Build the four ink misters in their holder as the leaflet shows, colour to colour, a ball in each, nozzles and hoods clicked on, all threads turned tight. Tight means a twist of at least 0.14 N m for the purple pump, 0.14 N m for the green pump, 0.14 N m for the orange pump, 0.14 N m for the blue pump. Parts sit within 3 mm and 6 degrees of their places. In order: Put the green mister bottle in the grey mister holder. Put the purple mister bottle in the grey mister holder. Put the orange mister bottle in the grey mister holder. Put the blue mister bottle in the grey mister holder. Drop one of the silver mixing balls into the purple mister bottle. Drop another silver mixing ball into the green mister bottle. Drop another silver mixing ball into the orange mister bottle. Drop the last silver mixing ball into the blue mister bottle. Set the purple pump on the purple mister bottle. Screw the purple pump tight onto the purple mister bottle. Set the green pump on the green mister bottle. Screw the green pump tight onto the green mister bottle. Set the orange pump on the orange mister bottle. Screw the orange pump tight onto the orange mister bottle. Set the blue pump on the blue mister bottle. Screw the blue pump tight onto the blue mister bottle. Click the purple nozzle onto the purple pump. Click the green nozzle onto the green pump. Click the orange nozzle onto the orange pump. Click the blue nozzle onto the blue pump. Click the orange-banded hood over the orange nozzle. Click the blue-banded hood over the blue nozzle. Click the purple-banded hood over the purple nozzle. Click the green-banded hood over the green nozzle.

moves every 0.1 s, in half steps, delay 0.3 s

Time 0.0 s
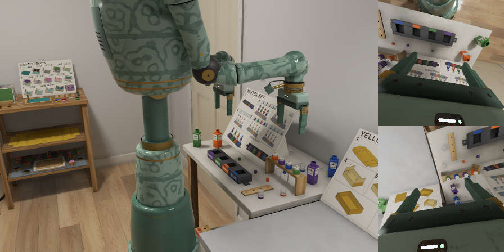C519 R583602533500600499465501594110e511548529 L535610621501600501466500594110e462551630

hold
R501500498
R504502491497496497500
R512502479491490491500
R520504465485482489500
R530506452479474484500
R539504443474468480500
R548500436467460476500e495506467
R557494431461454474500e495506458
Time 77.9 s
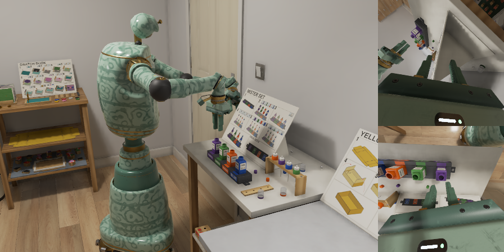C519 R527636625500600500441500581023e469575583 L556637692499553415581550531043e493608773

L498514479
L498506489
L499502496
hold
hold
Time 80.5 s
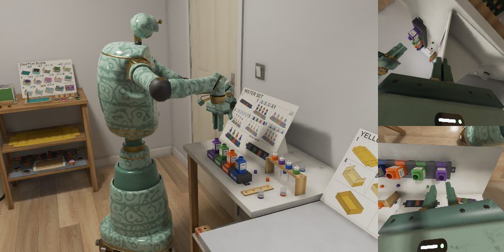C519 R527636625500600500441500581023e469575583 L549642687507553415578550537003e487617777

L429500508502488502500
L425500506502486502500
L426500504502486502500
L428498504502488502500
L432498503501488504500e455532511
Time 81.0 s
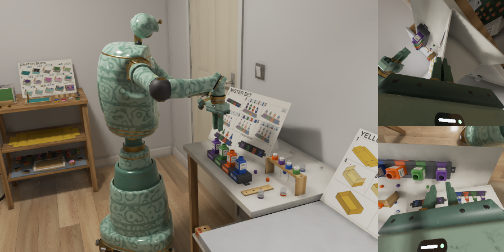C519 R527636625500600500441500581023e469575583 L530642690522553418570549551003e477626791

L436500502502490502500
L443502501502490502500
L451500500500492502500
L459500500500494502500
L470500498502496502500
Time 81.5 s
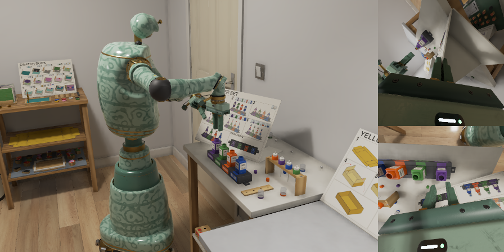C519 R527636625500600500441500581023e469575583 L513642691533553422563549560003e464635794

L480500500502496502500
L490500500
L496500501
hold
hold
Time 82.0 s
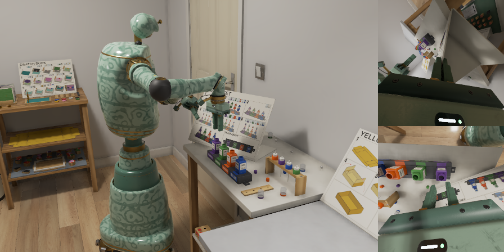C519 R527636625500600500441500581023e469575583 L508641691536553423560549563003e458639794

L498500500
hold
L496502499
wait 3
L500500500502502502540
L500500500502500502540
L500500500500500502524
